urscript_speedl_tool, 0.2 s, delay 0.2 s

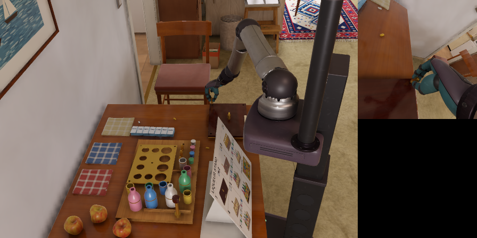R 107 1141 1655, 0 100 0, -81 0 58, 4, tips 15 37 124, 24 56 125, 6 55 125, -10 43 56, -22 41 51. Base. Camera 1200, -4 61 79, 100 7 0

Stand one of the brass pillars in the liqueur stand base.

speedl(in_tool([0.000, 0.000, 0.018, 0.00, 0.00, 0.00]), a=5)
rq_move(255)
set_thumb([0.000, 0.000, 0.000])
set_index([0.000, 0.000, 0.000])
set_middle([0.000, 0.000, 0.000])
set_ring([0.000, 0.000, 0.000])
set_little([0.000, 0.000, 0.000])
set_base([0.000, 0.000, 0.00])
